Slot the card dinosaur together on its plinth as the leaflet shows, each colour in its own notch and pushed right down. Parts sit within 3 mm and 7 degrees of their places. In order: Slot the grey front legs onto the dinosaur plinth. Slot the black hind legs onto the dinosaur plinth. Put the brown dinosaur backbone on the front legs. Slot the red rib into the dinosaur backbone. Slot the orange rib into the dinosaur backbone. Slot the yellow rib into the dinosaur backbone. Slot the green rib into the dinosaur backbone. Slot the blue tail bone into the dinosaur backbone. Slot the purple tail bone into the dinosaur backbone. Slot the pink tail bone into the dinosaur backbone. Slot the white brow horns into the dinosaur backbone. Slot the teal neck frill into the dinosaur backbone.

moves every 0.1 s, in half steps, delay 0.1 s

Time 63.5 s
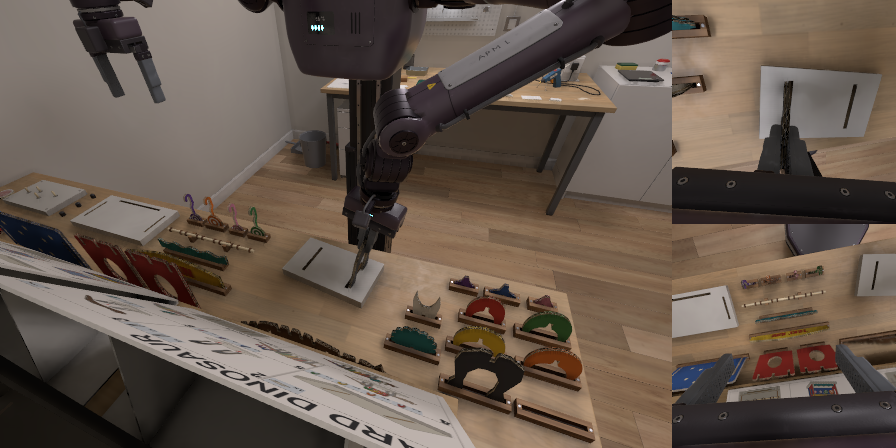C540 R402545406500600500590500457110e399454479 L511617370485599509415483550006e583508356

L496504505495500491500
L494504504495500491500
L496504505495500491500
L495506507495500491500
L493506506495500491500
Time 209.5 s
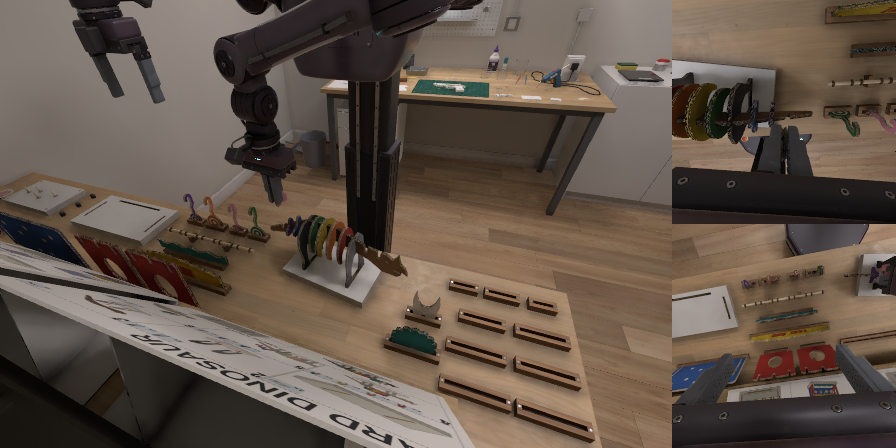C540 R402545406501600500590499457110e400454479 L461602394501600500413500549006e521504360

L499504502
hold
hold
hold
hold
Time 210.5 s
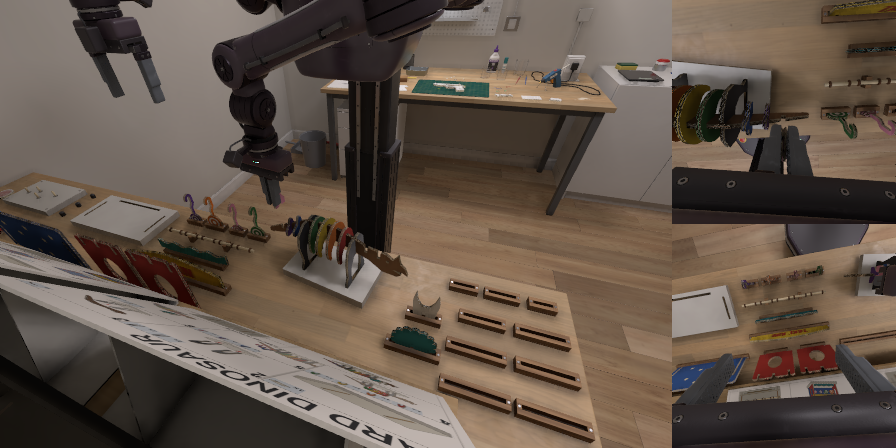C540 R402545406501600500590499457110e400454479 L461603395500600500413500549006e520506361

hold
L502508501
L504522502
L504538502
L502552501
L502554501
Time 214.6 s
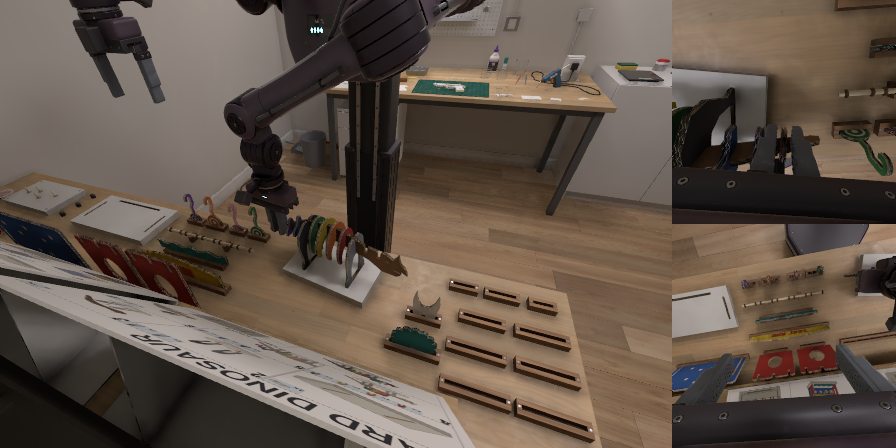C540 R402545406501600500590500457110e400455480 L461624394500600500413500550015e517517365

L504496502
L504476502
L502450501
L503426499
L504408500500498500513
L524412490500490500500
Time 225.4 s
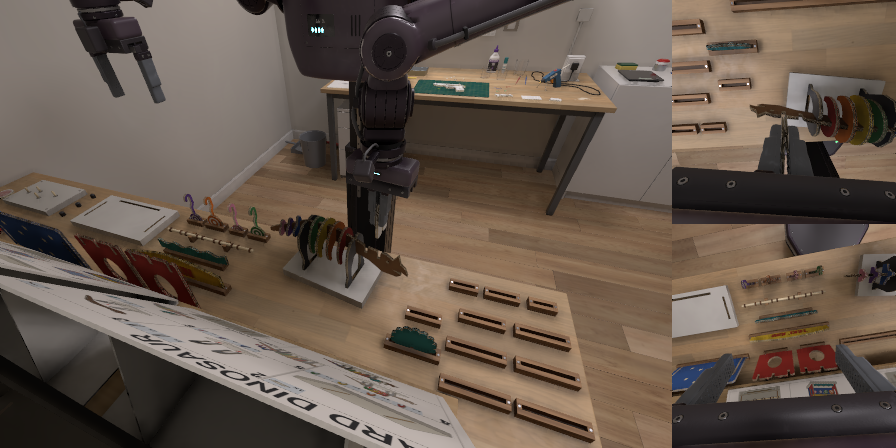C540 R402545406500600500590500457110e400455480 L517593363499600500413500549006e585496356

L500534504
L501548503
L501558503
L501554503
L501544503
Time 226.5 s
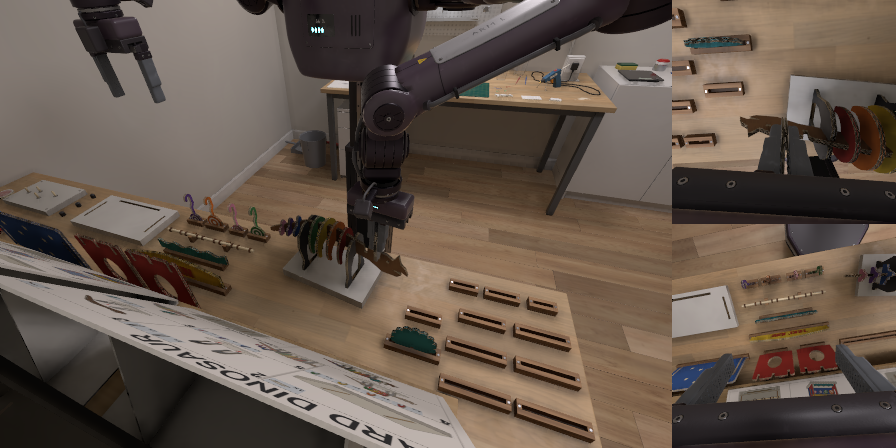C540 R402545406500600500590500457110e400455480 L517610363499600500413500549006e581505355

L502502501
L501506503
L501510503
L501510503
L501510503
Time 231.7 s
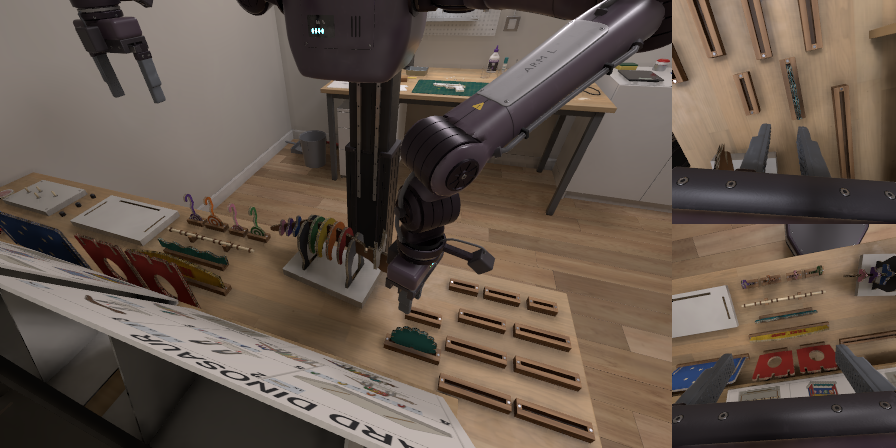C540 R402545406500600500590500457110e400455480 L529619334500600500441500419028e588510358

L508516486500474500500
L507514488500476500500
L507514488500480500500
L507512488499486502500
L507512490499490502500
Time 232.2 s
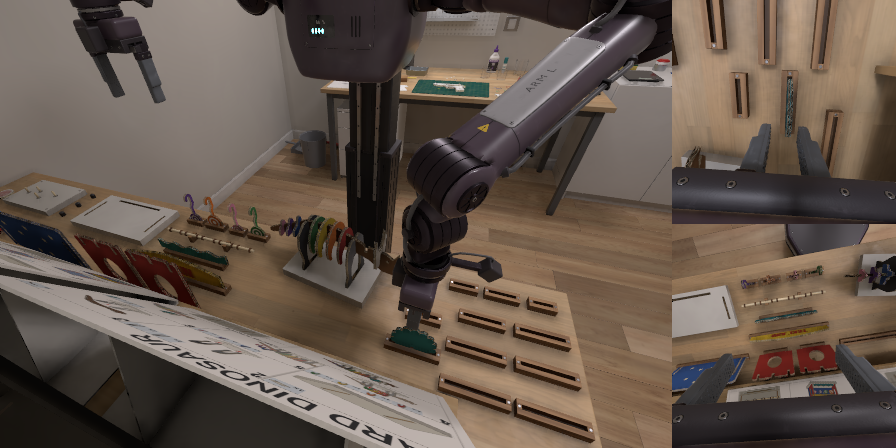C540 R402545406500600500590500457110e400455480 L531623330500600500461500408028e587514358

L506510492
hold
hold
hold
hold
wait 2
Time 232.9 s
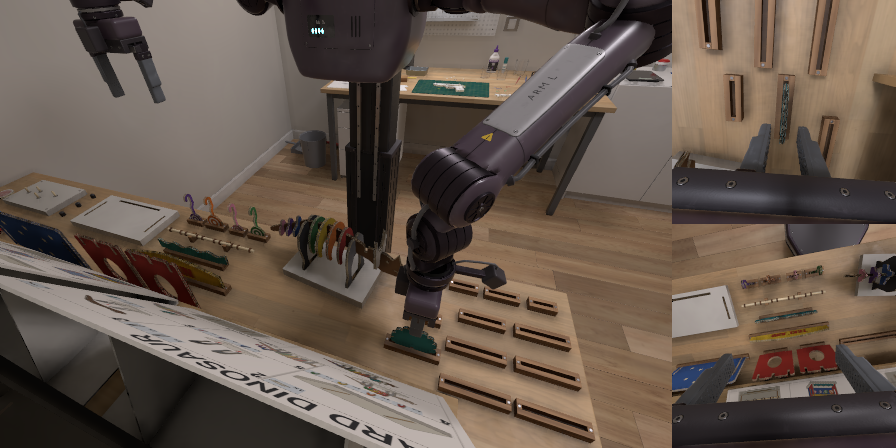C540 R402545406500600500590500457110e400455480 L532625328500600500464500407028e587515358

hold
L501514503
L500530504
L500540504
L501540503e476516494
L502526501
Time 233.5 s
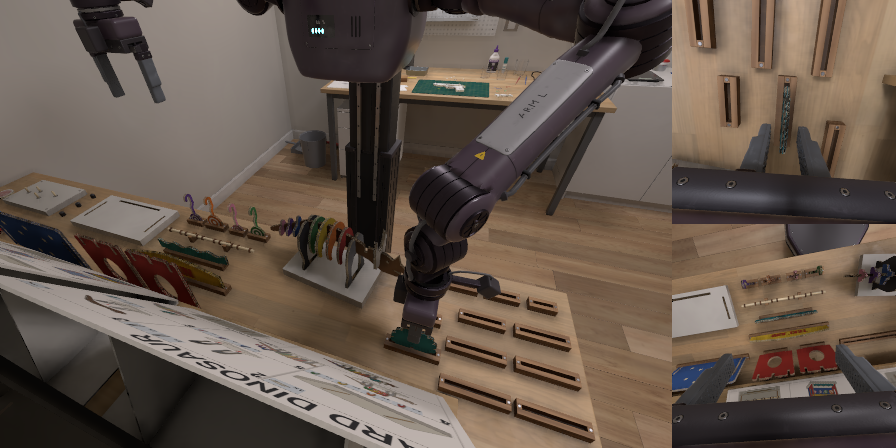C540 R402545406500600500590500457110e400455480 L532632329500600500464500407028e585518357

L499510502
L501502503498498499500
L501500503
L501498503500500500500
L501498503500500500472
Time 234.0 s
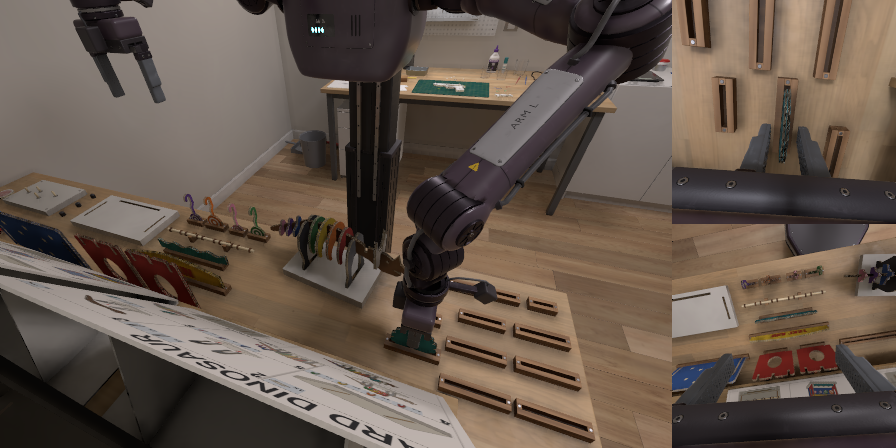C540 R402545406500600500590500457110e400455480 L532635329500600500464500407028e583519357

L502498501500500500500
hold
hold
hold
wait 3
L499472502
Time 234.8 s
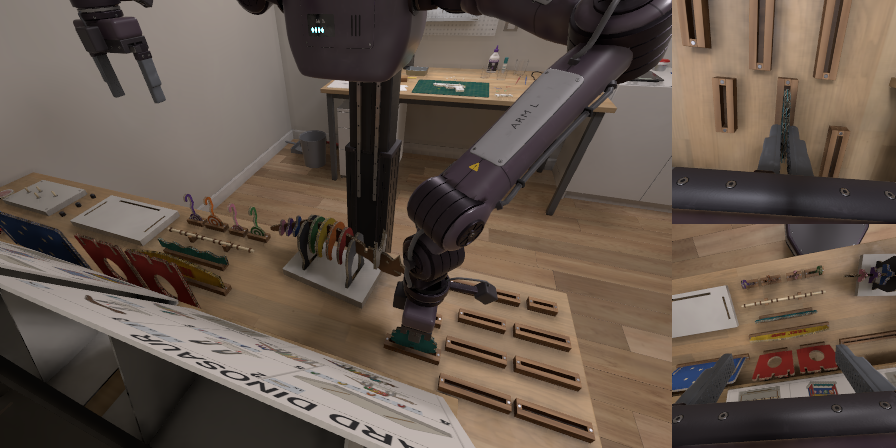C540 R402545406500600500590500457110e400455480 L532635329500600500464500407006e583519357

L499442502500504500500
L500428504500516500500
L501430509500528500500
L497438512500534500500
L495448513501536498500
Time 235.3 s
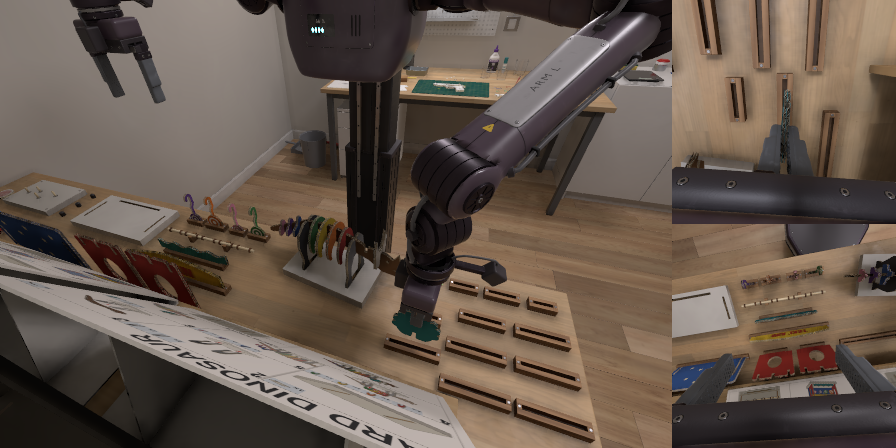C540 R402545406500600500590500457110e400455480 L532621329500600499454499411006e588512358

L495454513501536498500
L493454517500536500500
L491454520500536500500e503472499
L490456524500538500500
L489458526500538500500
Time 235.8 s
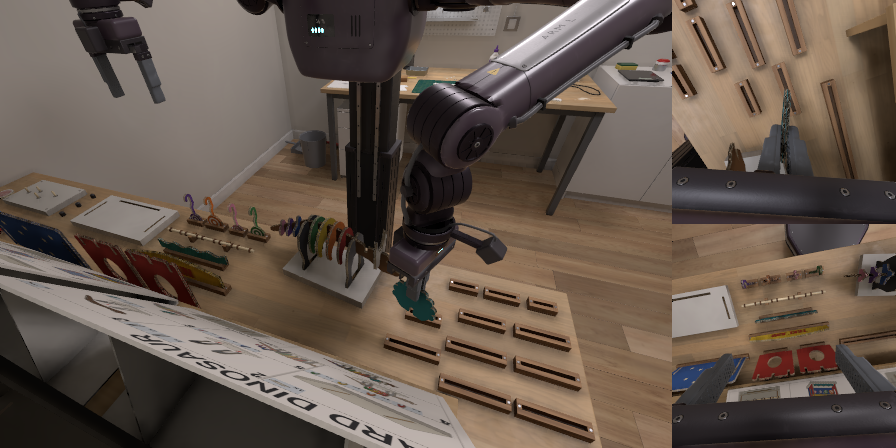C540 R402545406500600500590500457110e400455480 L529608333500600499426500433006e591505359

L490460528500536500500
L487462531502536501500
L486464533500536500500
L483466534500536500500
L484470537501538498500
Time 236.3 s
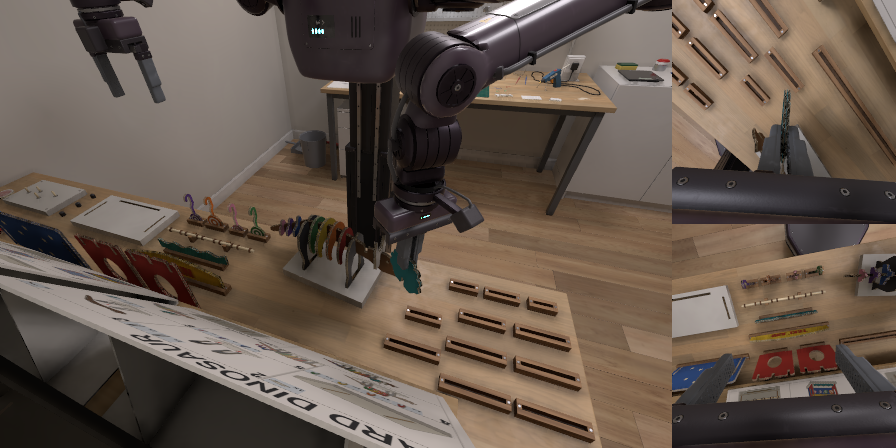C540 R402545406500600500590500457110e400455480 L526597341500600499407499463006e592500359

L484472539501538498500
L483474541500536500500
L483478541500536500500e487484495
L480480542500536500500e477472493
L480484543500536500500e475470492
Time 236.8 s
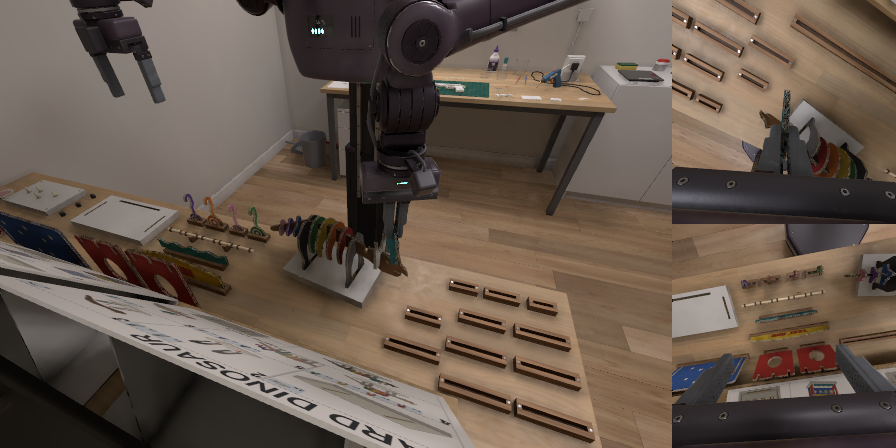C540 R402545406500600500590500457110e400455480 L521589351500600499400500498006e590497359

L481486544502538501500e474480494
L481492546502538501500e477488493
L481496546500536500500
L482502542500532500500
L484510539500528500500
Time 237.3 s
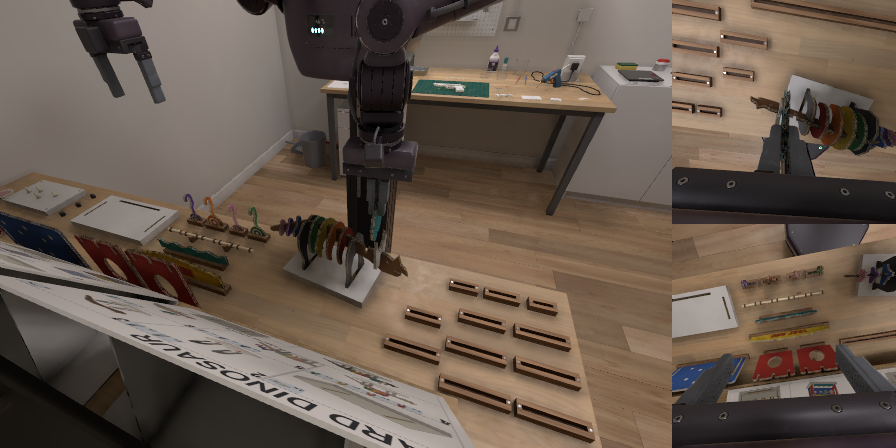C540 R402545406501600500590500457110e400455480 L515587363500600500406500534006e583491357

L489522532500522500500
L493528523502512501500
L497518512501506503500
hold
hold
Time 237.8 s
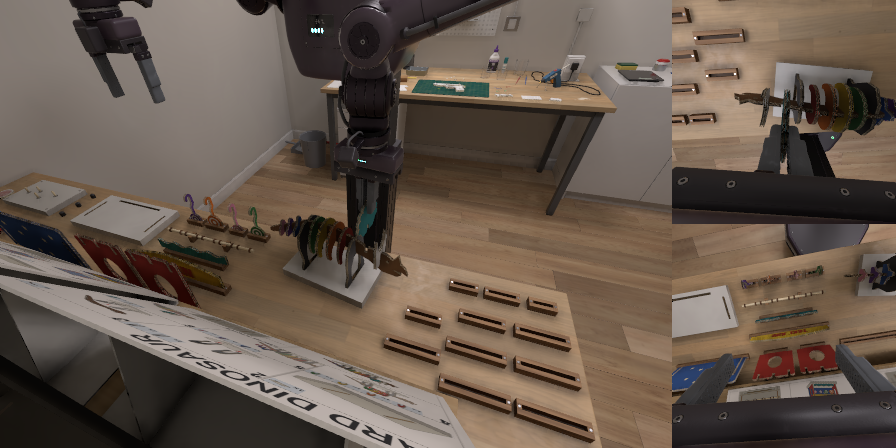C540 R402545406501600500590500457110e400455480 L512592370500600500413500550006e578494355

hold
L500524500
L500548500
L503558499
L502554501
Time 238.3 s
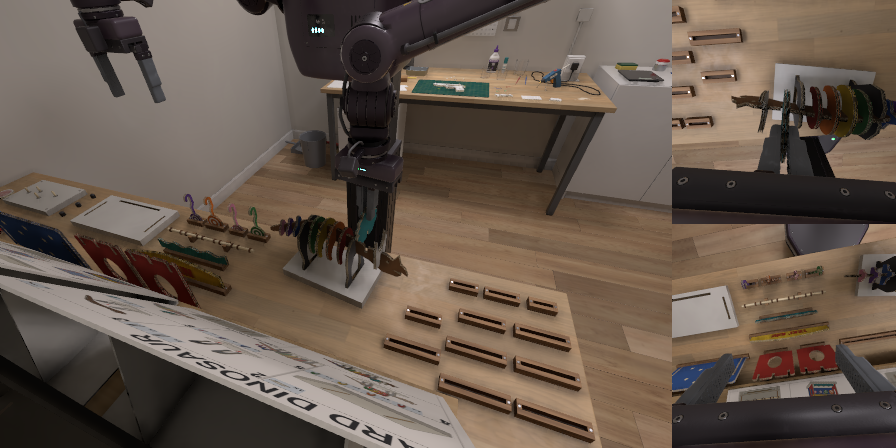C540 R402545406500600500590500457110e400455480 L512597370500600500413499550006e577497354

L502532501498500499500
hold
hold
hold
hold
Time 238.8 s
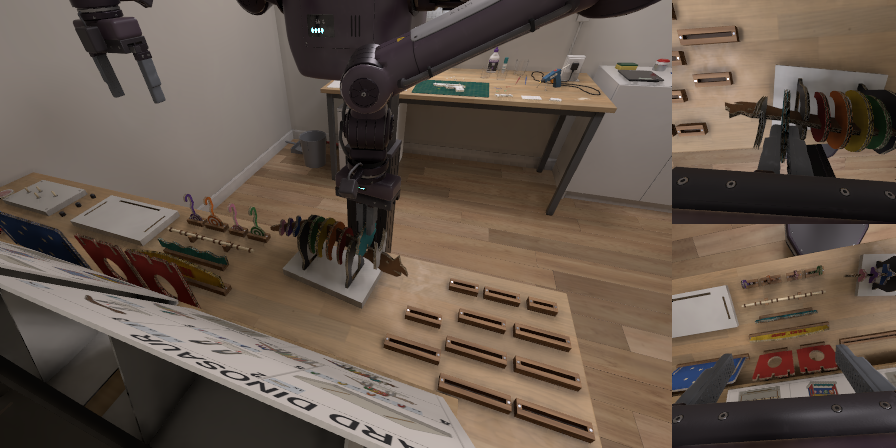C540 R402545406500600500590500457110e400455480 L512605370500600500413500550006e575501353

L501504503
L501508503
L500508504
L498508504
L498508504e490498498
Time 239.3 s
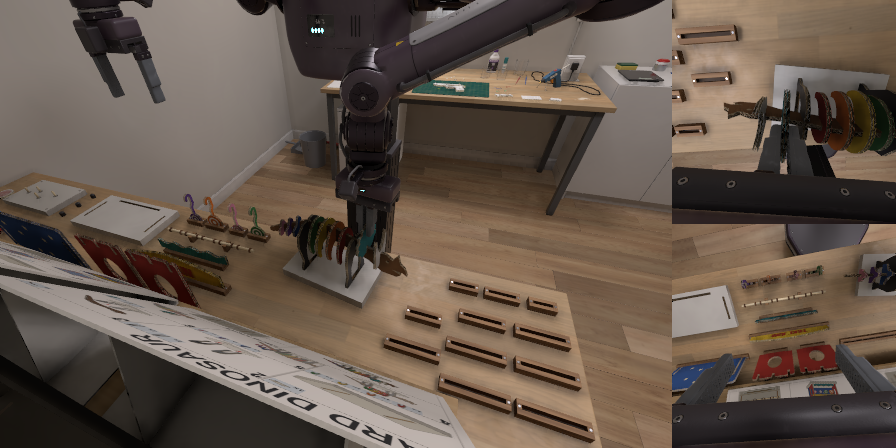C540 R402545406501600500590500457110e400455480 L512606370500600500413500550006e574502353

L501508503
L502508501
L504510500
L504510500
L503510499
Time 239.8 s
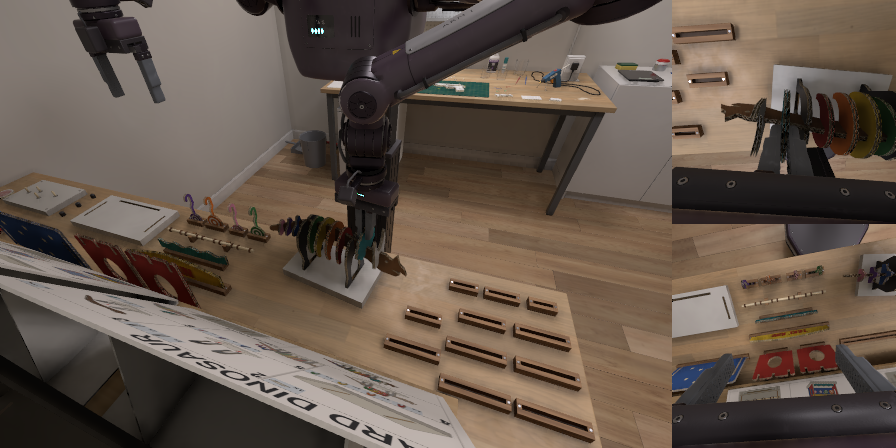C540 R402545406501600500590500457110e400455480 L512609370500600500413500550006e573502353

L502510501
L504506502
hold
hold
hold
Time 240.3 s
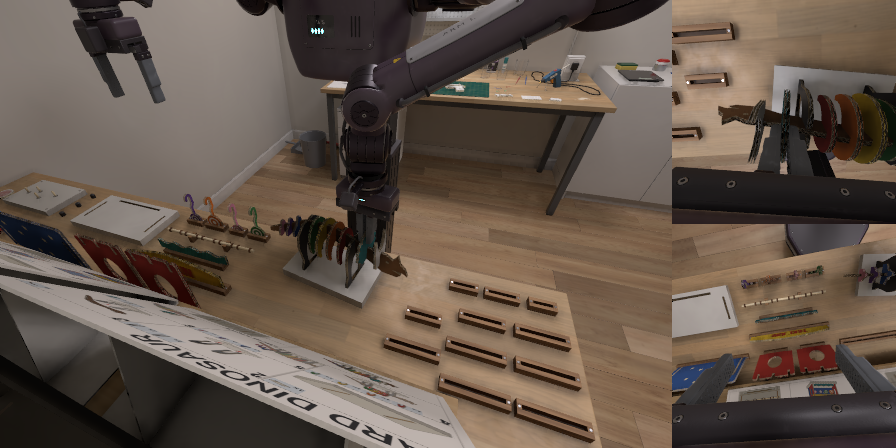C540 R402545406501600500590500457110e400455480 L512611370500600500413500550006e573503353

hold
hold
L502500501
hold
hold
L502500501500500500510
L502500501500500500508
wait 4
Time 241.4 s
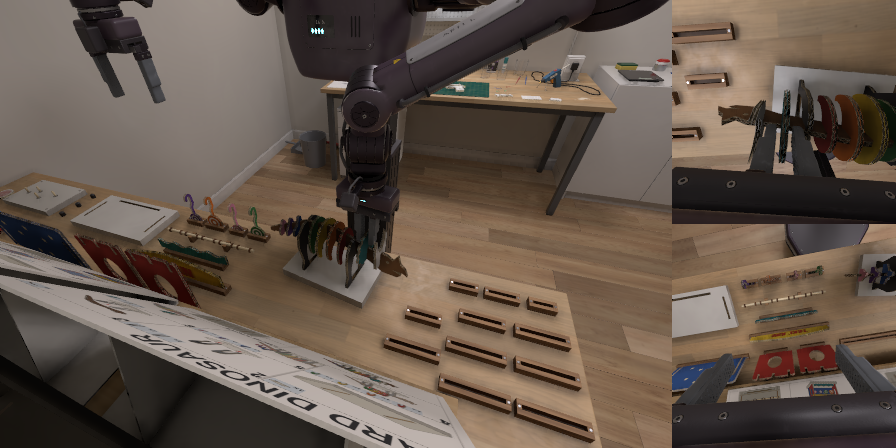C540 R402545406501600500590500457110e400455480 L512611370500600500413500550014e573504353

L501498503
L501482503
L502462501
L502442501
L501426503
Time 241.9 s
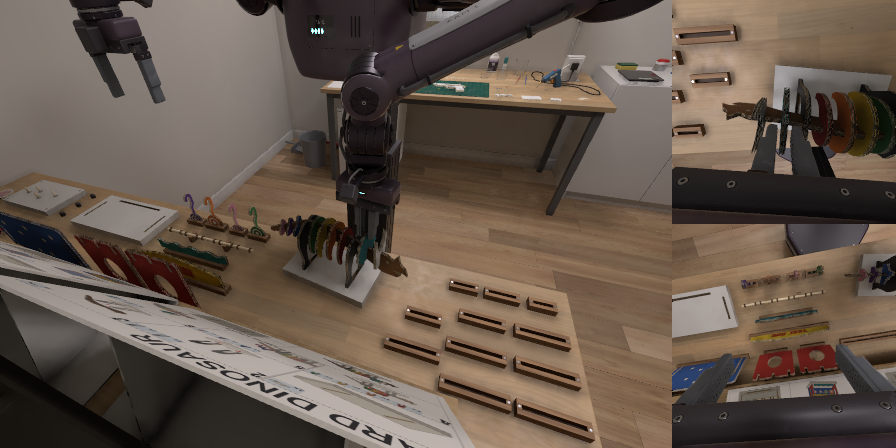C540 R402545406501600500590500457110e400455480 L512606370500600500413500550014e574502353

L493424495
L481428483500500500540e494458504
L471436477503500499540
L465444474503500499540e471464501
L472458479500500500540e472460504
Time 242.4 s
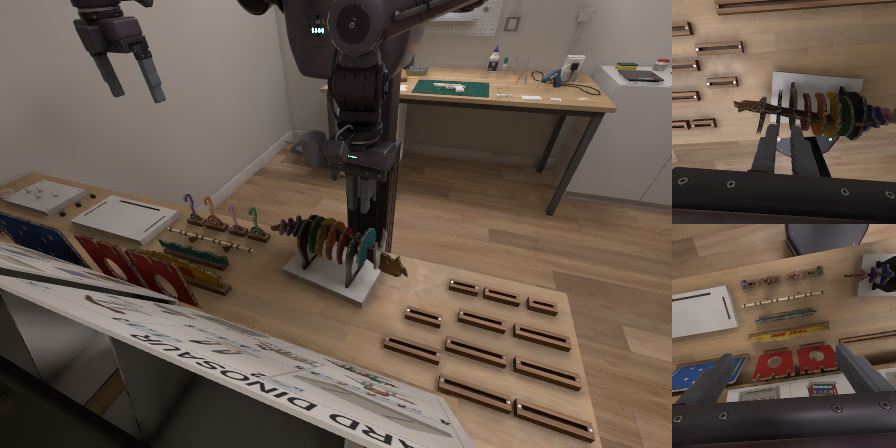C540 R402545406500600500590500457110e400455480 L507586366500600501413500549014e575491354

L478470484499500502540e479466504
L489484491500500500540e487484501
L499494497500500500535
hold
hold
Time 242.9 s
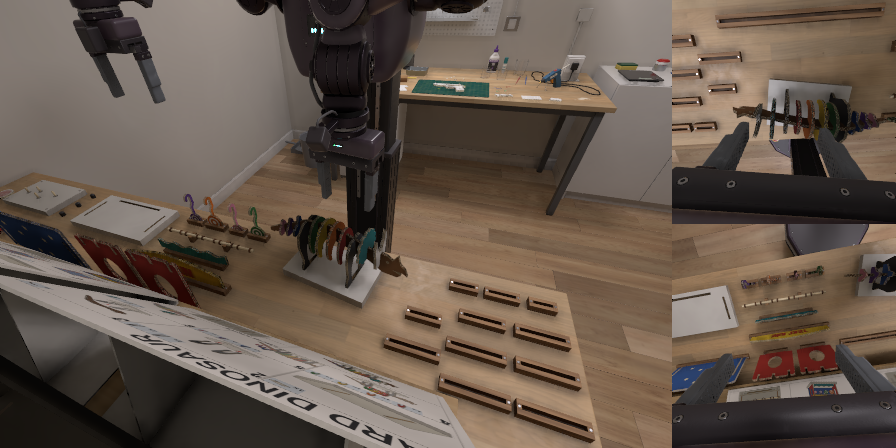C540 R402545406501600500590500457110e400455480 L503581363500600500413500549080e571484355

hold
hold
hold
hold
hold
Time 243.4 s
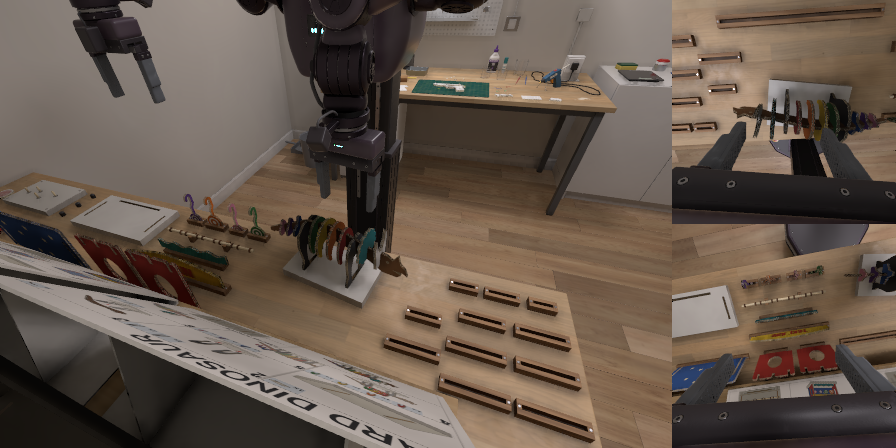C540 R402545406501600500590500457110e400455480 L503581362500600500413500549080e571484355

hold
hold
